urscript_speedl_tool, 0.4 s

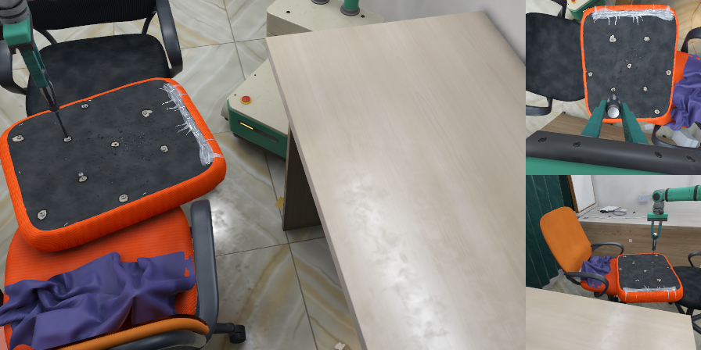R -514 822 923, 0 100 0, 30 0 -95, 35. Camera 1684, 1 79 61, 100 -1 0

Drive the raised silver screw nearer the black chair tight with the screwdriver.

speedl(in_tool([-0.001, 0.000, 0.001, 0.00, 0.00, 2.21]), a=5)
rq_move(204)
